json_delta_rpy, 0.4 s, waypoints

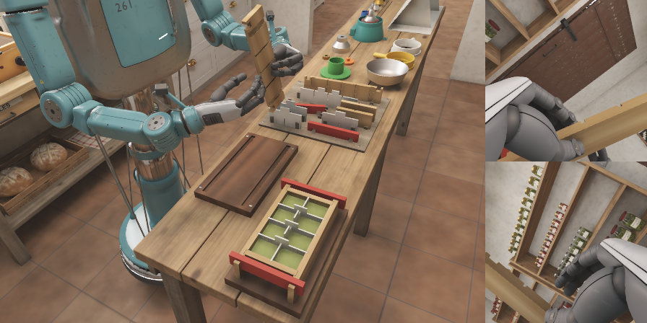R 499 -27 1095, 1 95 31, 100 -2 0, 27, tips 15 25 124, 24 68 125, 6 68 125. L 501 55 1092, 3 -100 9, -100 -3 4, 7, tips 15 -34 124, 24 -56 126, 6 -57 125. Base. Camera 968 -609 1479, -51 58 -63, 78 62 -6

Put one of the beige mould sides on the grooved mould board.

{"right": {"position": {"x": 0.3, "y": 41.9, "z": 14.2}, "rotation": {"roll": 0.1, "pitch": -0.3, "yaw": -0.8}, "thumb": {"thumb_x": -0.1, "thumb_y": -0.3, "thumb_z": 0.0}, "index": {"index_x": 0.0, "index_y": 0.2, "index_z": 0.0}, "middle": {"middle_x": -0.1, "middle_y": -0.6, "middle_z": -0.5}}, "left": {"position": {"x": 0.0, "y": 0.0, "z": 0.5}, "grip": 0.00, "thumb": {"thumb_x": 3.0, "thumb_y": -14.0, "thumb_z": -4.0}, "index": {"index_x": -1.6, "index_y": 7.3, "index_z": -2.7}, "middle": {"middle_x": 0.0, "middle_y": 5.0, "middle_z": -2.0}}, "base": {"forward": -0.1, "left": 0.2, "turn_left": 0.0}}
